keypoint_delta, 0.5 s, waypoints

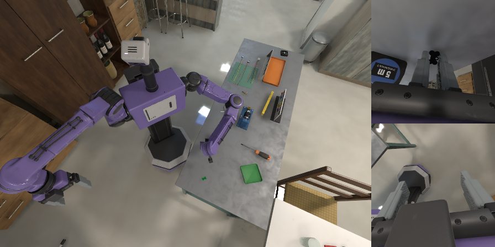R -412 661 53, 17 98 -13, -82 7 -56, 94. L 133 1097 400, 3 88 47, -100 2 3, 18. Base. Camera 1119, -1 89 45, 100 1 0

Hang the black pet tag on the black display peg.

R501500500498500501498499501 L546420525550520449530500480 B500500500
